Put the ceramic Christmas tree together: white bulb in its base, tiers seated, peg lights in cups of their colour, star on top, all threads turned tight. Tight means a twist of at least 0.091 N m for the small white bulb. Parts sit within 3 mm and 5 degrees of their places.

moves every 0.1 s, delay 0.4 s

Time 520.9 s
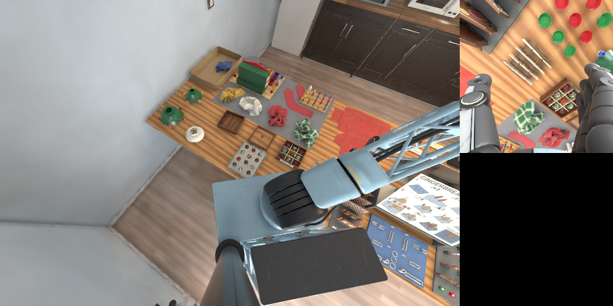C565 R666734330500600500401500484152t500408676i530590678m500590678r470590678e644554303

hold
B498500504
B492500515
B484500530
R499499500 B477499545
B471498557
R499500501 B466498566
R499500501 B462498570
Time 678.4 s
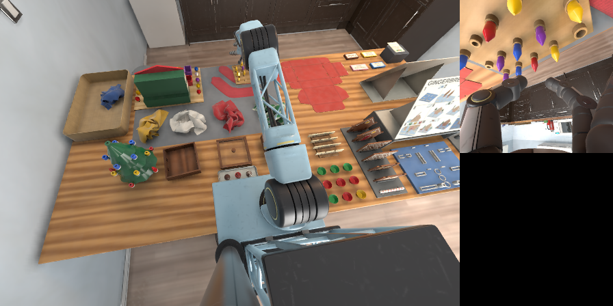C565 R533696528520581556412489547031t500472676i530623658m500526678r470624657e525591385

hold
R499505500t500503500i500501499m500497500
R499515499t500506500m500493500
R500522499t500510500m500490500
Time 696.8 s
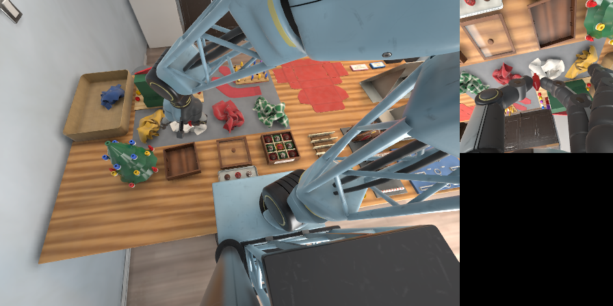C565 R456630334490596528401488504009t500483675i530595676m500515678r470595677e541496262

R446523466
R445525468499498501500e450513536
R445528471
R445531473
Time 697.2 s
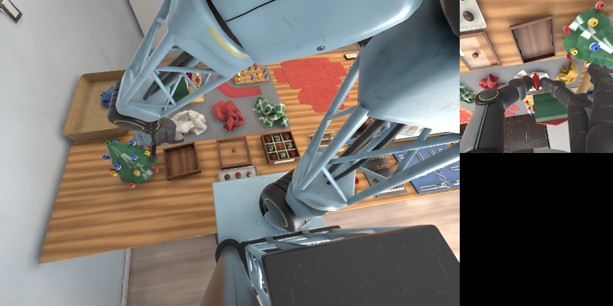C565 R435636318489596527401489499009t500483675i530595676m500515678r470595677e530497275

R445535477
R447537481
R450540483
R451543486
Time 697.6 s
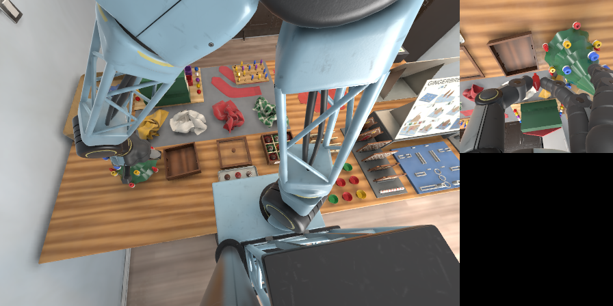C565 R411649304488596526401488497009t500483675i530595676m500515678r470595677e508504289

R454547489
R459549492
R468549495
R476546498
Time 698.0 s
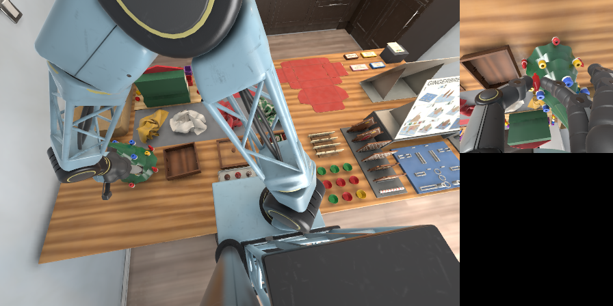C565 R393664298488596526401489497009t500483675i530595676m500515678r470595677e483517295

R487537500500500501500
R495526501
R500513502
R501505502
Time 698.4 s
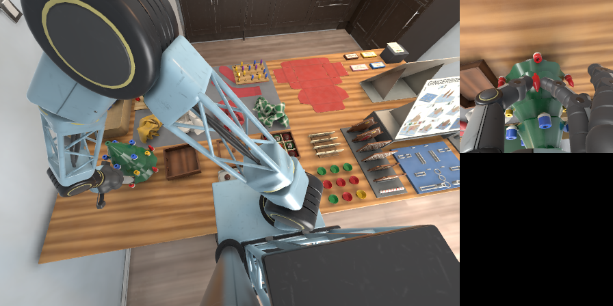C565 R379683295488596526401488497009t500483675i530595676m500515678r470595677e463531296

hold
hold
hold
hold
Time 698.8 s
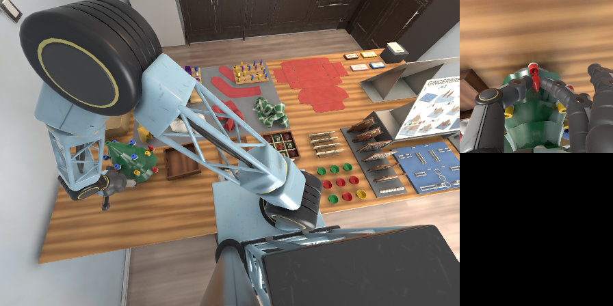C565 R377691295488596526401488497009t500483675i530595676m500515678r470595677e458536296

hold
R501499500
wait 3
R501503501
R502506501
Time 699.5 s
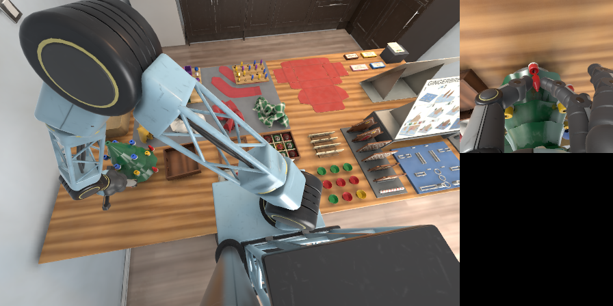C565 R377690295487596526401488497009t500483675i530595676m500515678r470595677e459535296

R501509501
R500509500
R500508500e496506503
R501507500
R501504501
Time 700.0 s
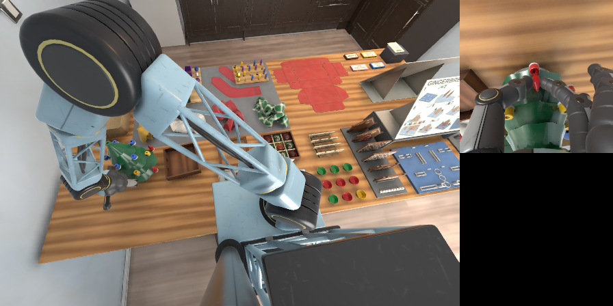C565 R378692296487596526401488497009t500483675i530595676m500515678r470595677e458536295

hold
hold
hold
R500500500500501500500t500504498m500493497
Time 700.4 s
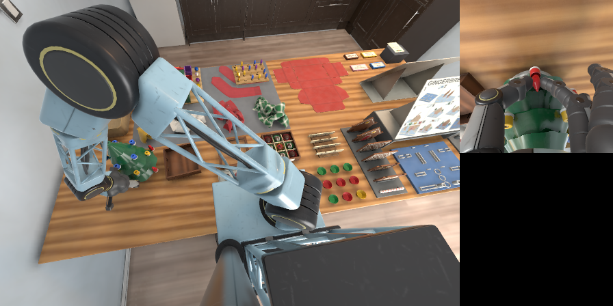C565 R378695296487596526401488497009t500483675i530595676m500515678r470595677e456538296

Rt500499500m500499500
R500500500500501500500m500501500
hold
Rt500499500m500501500
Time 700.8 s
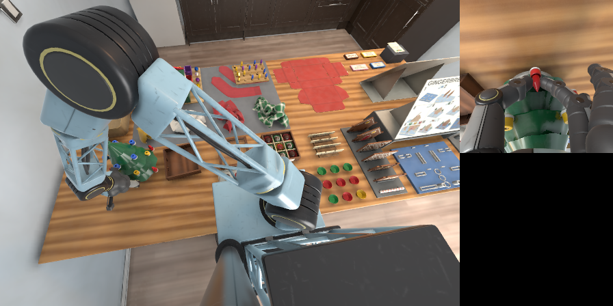C565 R378695296487596526401488497009t500483675i530595676m500515678r470595677e456538296

hold
R501499500t500495500i500502499m500505500r500502499
R501496499t500491500i500515492m500509500r500516491
R502485496i500522487r500521488
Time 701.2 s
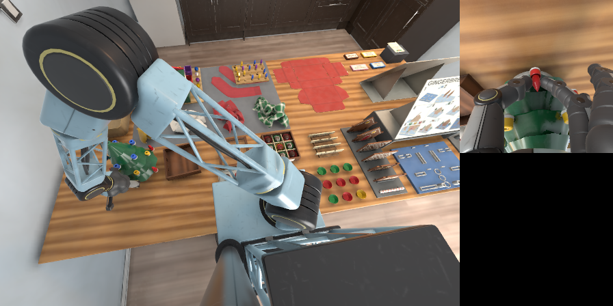C565 R378695296488596526401488499013t500481676i530595676m500518678r470595677e456538296

R504470493i500523485r500521487
R507452493t500497500r500514490
R510440495i500510492r500509493
R512434501i500506495r500507494
R513433509
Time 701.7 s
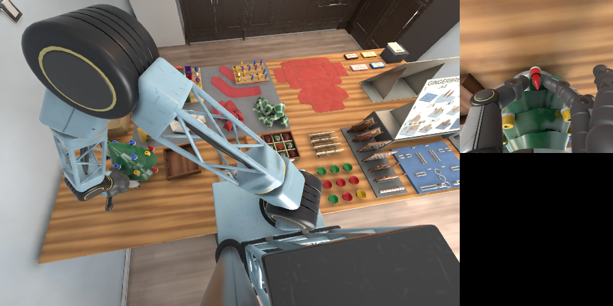C565 R379690294488596526401487499030t500473676i530614666m500526678r470614666e460535295

R515435519500501499500
R517439526499502499500i500501499r500502498
R519443534499503499500
R520448541499504499500
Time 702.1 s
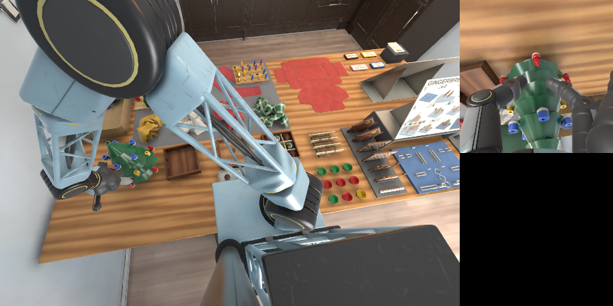C565 R382668294487596526401487498032t500472676i530623658m500526678r470622659e476521294

R520453548500505499500r500502498
R521459552500506498500
R523464555499506498500
R524469557499506499500r500503497
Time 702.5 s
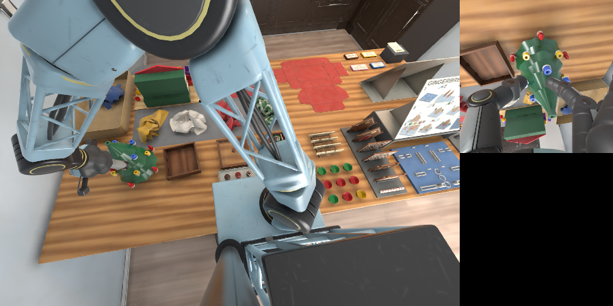C565 R389644305488596526401487501032t500472676i530624657m500526678r470623659e494510295

R526473559500506499500e522495509
R526477560500507499500
R527483561499507499500
R528486562499507499500
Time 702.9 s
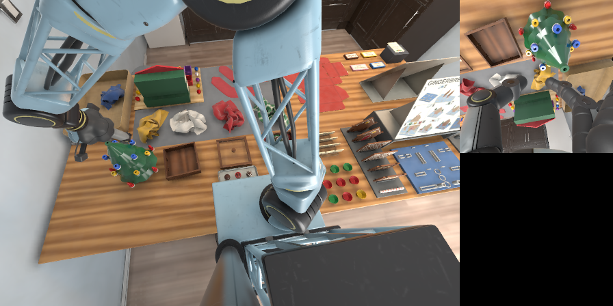C565 R398628326492596525401489509032t500472676i530624657m500526678r470623659e506506296

R530490561500507499500
R530493562500507499500
R531497561500506499500
R532499561500506499500
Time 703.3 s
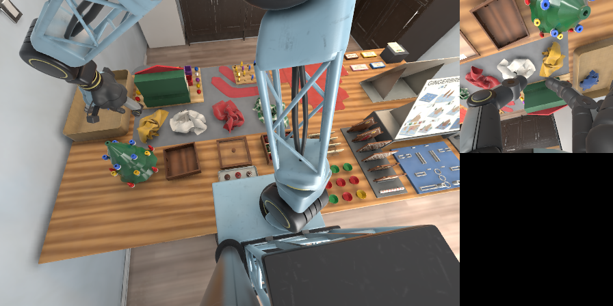C565 R410619353495597524402490519032t500472676i530624657m500526678r470622659e513505301

R533502561500507499500
R533504560500507499500
R534508560499506499500
R535511558499506500500
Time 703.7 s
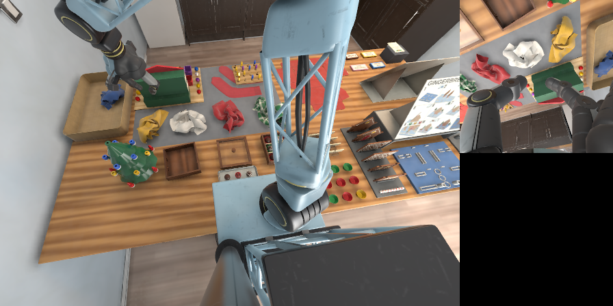C565 R421617375498597524404491527032t500472676i530624657m500526678r470622659e516506307

R536513558500506500500
R536515556500505500500
R537517555500505499500
R537519555500505499500
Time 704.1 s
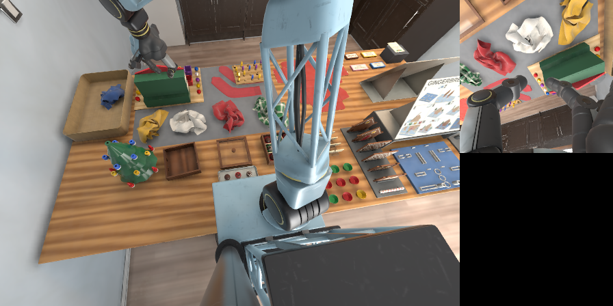C565 R434619399501597522407493536032t500472676i530624657m500526678r470622659e518510318

R538521554501504500500
R538523552501504500500
R539525551
R539527550e513523534
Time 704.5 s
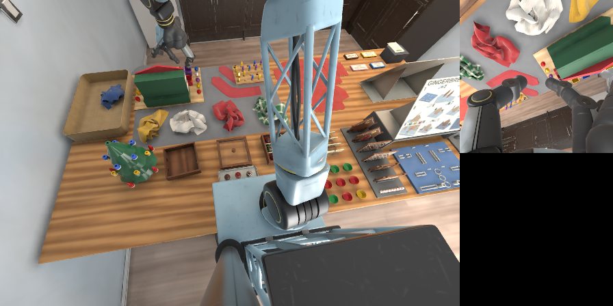C565 R451626425504598521410494544032t500472676i530624657m500526678r470622659e520517330

R540529549500501500500
R541530547
R540532546501500500500
R539534544
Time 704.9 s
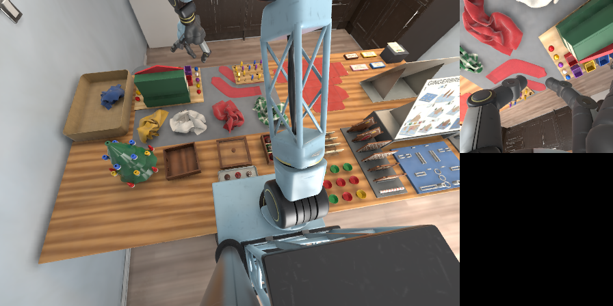C565 R464635443505598521412494547032t500472676i530624657m500526678r470622659e524525343

R540535543
R541536542
R540538541
R540539540
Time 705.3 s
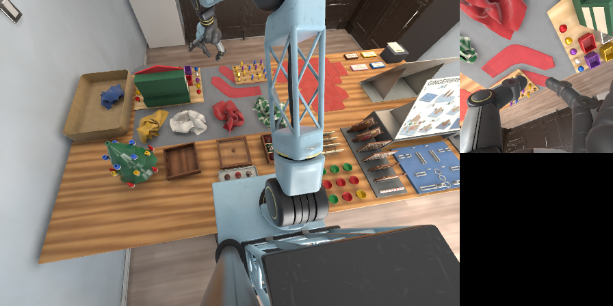C565 R480647462505598520412495547032t500472676i530624657m500526678r470622659e529537357

R540541538
R540542537
R540544535
R539544533
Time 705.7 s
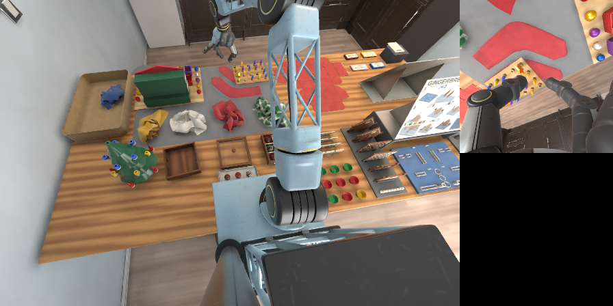C565 R496662479505598520412495547032t500472676i530624657m500526678r470622659e535551369

R535542528
R529538523
R519530516
R512521510
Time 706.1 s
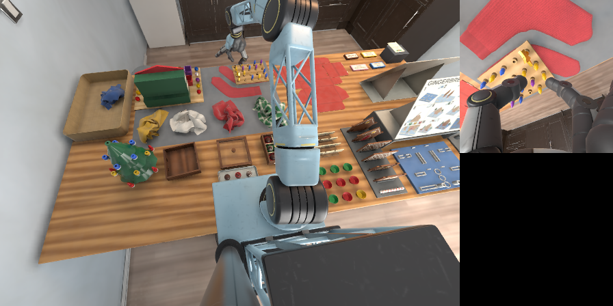C565 R513680494505598520412495547032t500472676i530624657m500526678r470622659e541570379

R505510504
R502504501
hold
hold
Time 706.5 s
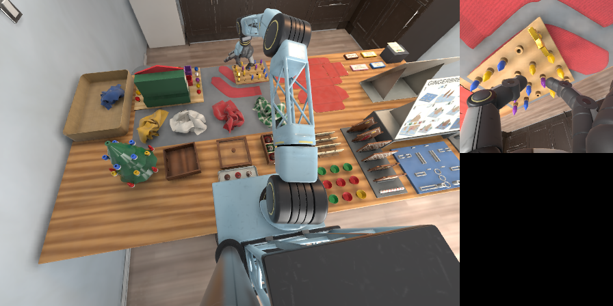C565 R523694503505598520412494547032t500472676i530624657m500526678r470622659e545583384

hold
hold
R499499500
hold
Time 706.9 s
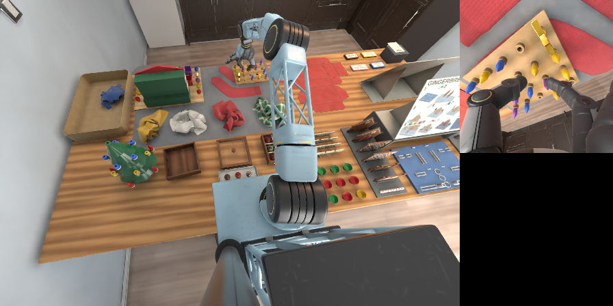C565 R524696504505598521412494547032t500472676i530624657m500526678r470622659e545584385

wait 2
R501511499t500502500m500498500r500502498
R501521498t500505500m500494500
R501525498t500509500m500491500
R500518500t500511500m500489500r500503497
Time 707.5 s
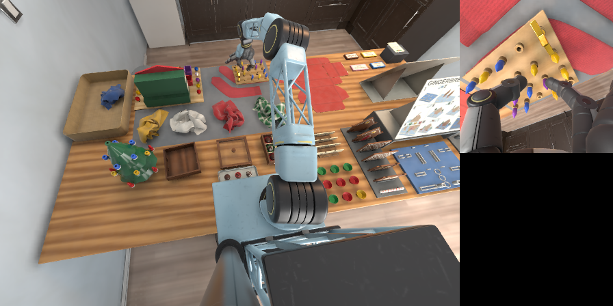C565 R524696504505598521412494547032t500472676i530624657m500526678r470622659e545584385

R500510500t500503499i500499501m500496498r500503497
R500505500t500506498i500495504m500491497r500501499
Rt500501500i500501500m500498500r500504497
Rt500505499i500499501m500493499r500503498
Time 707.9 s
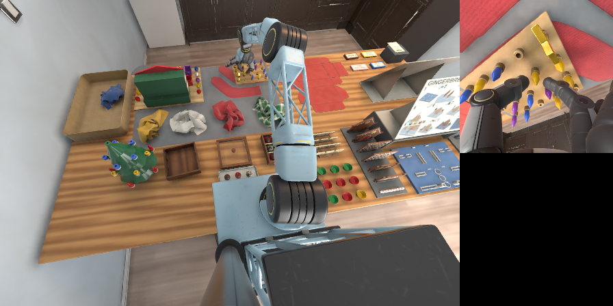C565 R524704503505598521412494547017t500478676i530624657m500519678r470621660e544588386

Rt500508498i500493505m500488496r500499501
Rt500509497i500492506m500485494r500492506
Rt500509497i500492506r500490508
Ri500492505r500492506
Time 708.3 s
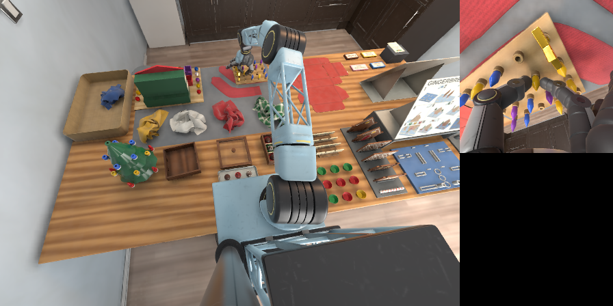C565 R524705503505598521412494547012t500481675i530623658m500516678r470623659e544589386

R500498500i500492505r500492505
R500486500i500492505r500492505
R500470499i500492505r500492505
R497452492i500493504r500492505e506465489
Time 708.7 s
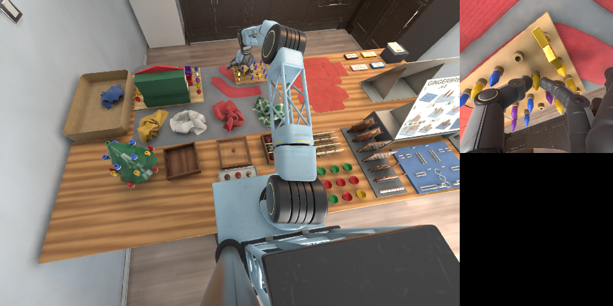C565 R524705503505598521412494547009t500482675i530614665m500515678r470614666e544589386

R493444482i500493504r500492505
R489441473i500493504r500494503
R485442466
R482446461i500494503
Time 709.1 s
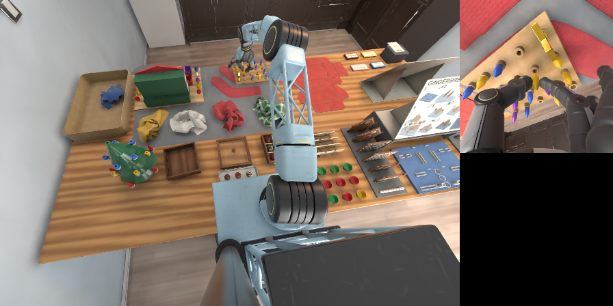C565 R524692501505598521412494547009t500482675i530603671m500515678r470604672e545581384

R480449458r500497501
R478452456
R476454455
R475456454r500498501
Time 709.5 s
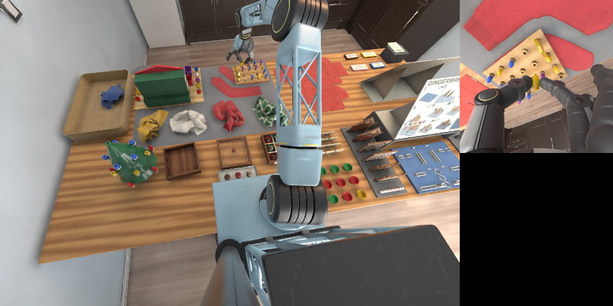C565 R519672490505597522412494547009t500482675i530598675m500515678r470599675e546557373

R474457452
R473459451
R471460451
R469462451
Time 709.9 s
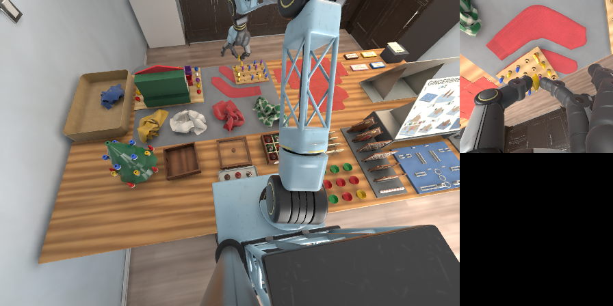C565 R509651469505597522412494547009t500482675i530595676m500515678r470596676e543537358

R468464450
R468466449
R467467449
R466469449
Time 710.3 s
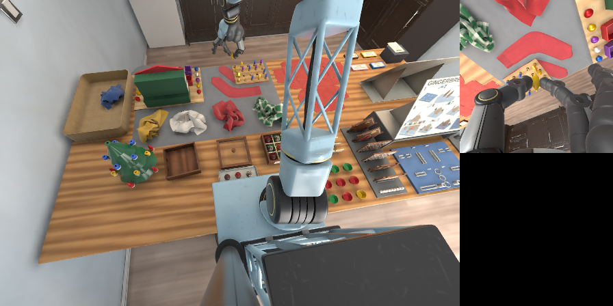C565 R499637452505597522412494547009t500482675i530595676m500515678r470595676e539522341

R464470448
R463472448
R462474448499501500500
R461476448
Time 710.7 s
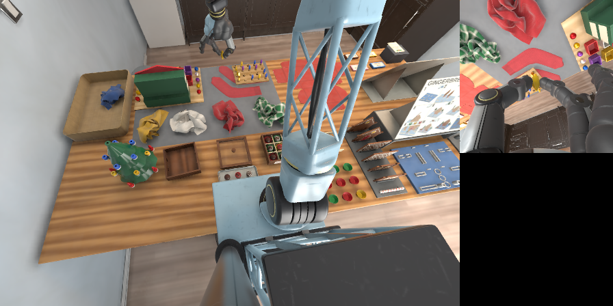C565 R486623432505597522412494547009t500482675i530595676m500515678r470595676e536511324

R460478448
R459480449498501500500
R459482449
R457485449499501500500
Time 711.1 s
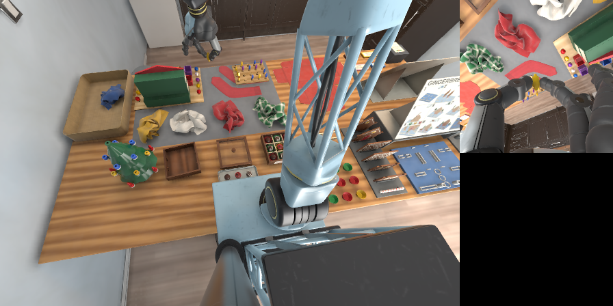C565 R469612408505597522412494548009t500482675i530595676m500515678r470595676e532504309

R457487449
R456489449499501500500
R455492450e492499494
R454495450499501500500e490501498
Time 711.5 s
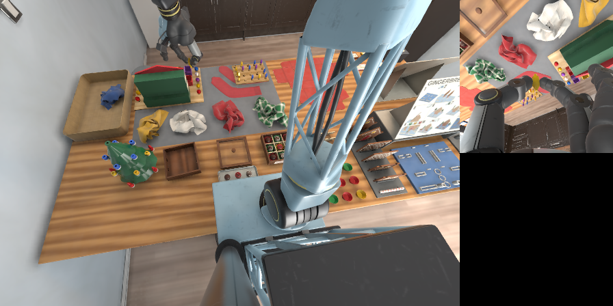C565 R455605390506598521413494549009t500482675i530595676m500515678r470595676e530501299

R453498451
R453501451499501500500
R453504452
R453508453500501501500
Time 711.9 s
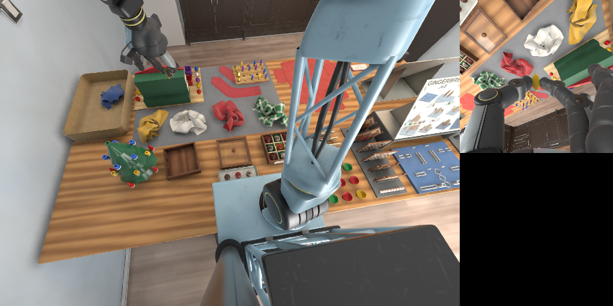C565 R437602370506598521414494550009t500482675i530595676m500515678r470595676e526501295

R452511454500501501500
R452516454
R452519456499501500500
R453524458
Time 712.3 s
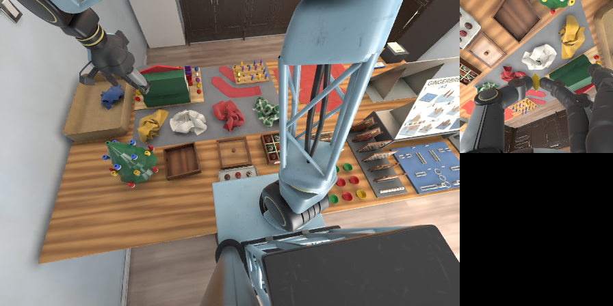C565 R415604348506597521414494551009t500482675i530595676m500515678r470595676e517503297

R453528460500501501500
R455533462500501501500
R457537463
R460542467e456526507
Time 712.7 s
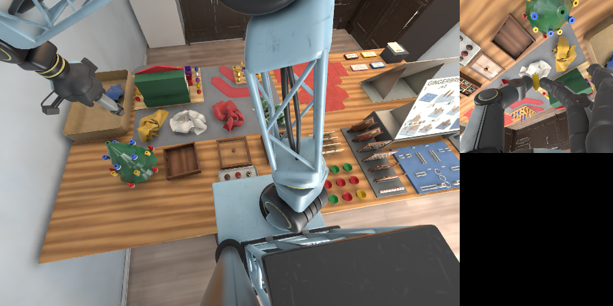C565 R396612330507598521415495553009t500482675i530595676m500515678r470595676e503509301

R462547470500501501500e456528506
R467552473e458530504
R470556477
R476559481500500501500
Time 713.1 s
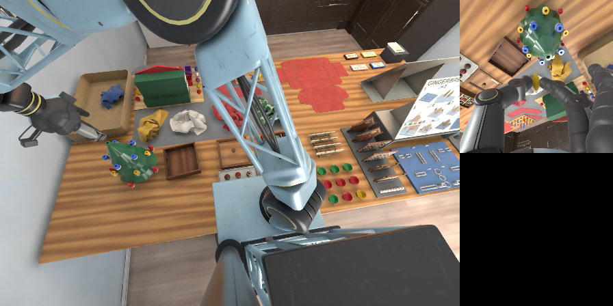C565 R380625317507598521416495554009t500482675i530595676m500515678r470595676e484518304

R481560486
R488557491
R493551496
R498539499500500501500
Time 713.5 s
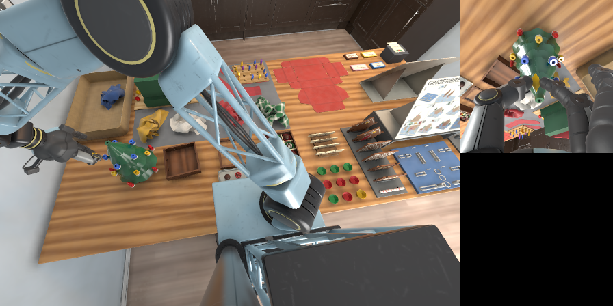C565 R368647307508598521416495555009t500482675i530595676m500515678r470595676e467531305

R500527500
R500513500
hold
hold
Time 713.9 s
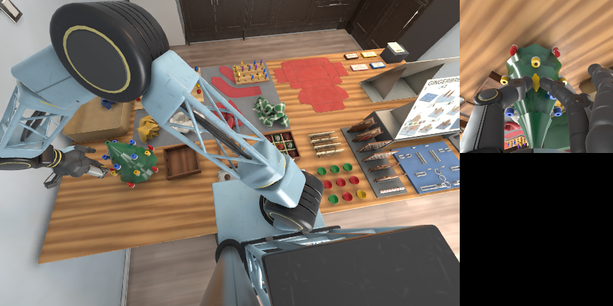C565 R364669305507598521417495555009t500482675i530595676m500515678r470595676e457541304

R501499501
hold
hold
R500503501
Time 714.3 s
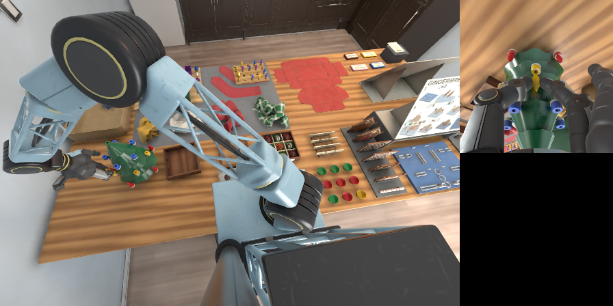C565 R364672305507598521417494555009t500482675i530595676m500515678r470595676e456542305

R500507501e497505505
R500510501
R500510501
R501510501
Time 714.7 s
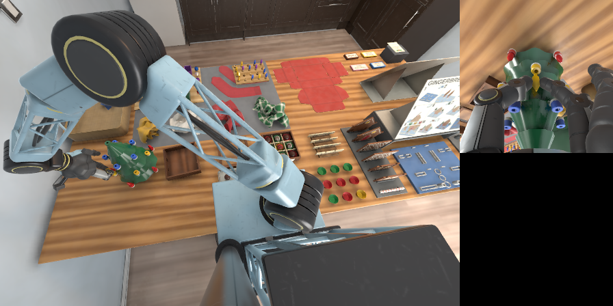C565 R364672305507598521417494555009t500482675i530595676m500515678r470595676e456542305

R501509500t500508497m500485493
hold
R500501500
hold
